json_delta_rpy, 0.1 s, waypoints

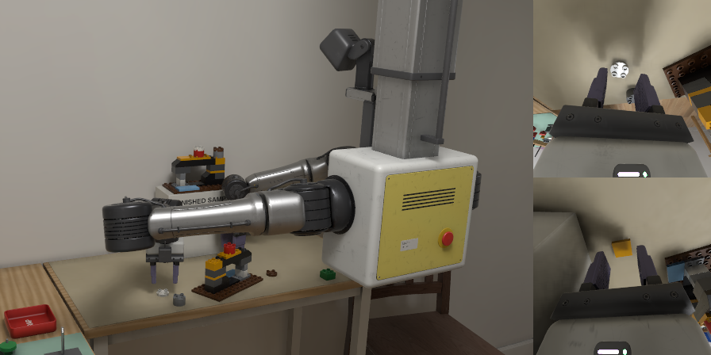R 552 121 48, 0 1 -100, -99 -16 0, 44. L 411 399 48, 0 0 -100, -39 -92 0, 43. Base. Camera -1098 1057 734, 82 -52 -24, -52 -85 5

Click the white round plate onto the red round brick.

{"right": {"position": {"x": -0.2, "y": 0.2, "z": 0.3}}, "left": {"position": {"x": -1.1, "y": 4.4, "z": -11.4}, "rotation": {"roll": 0.3, "pitch": 0.0, "yaw": -0.5}}}
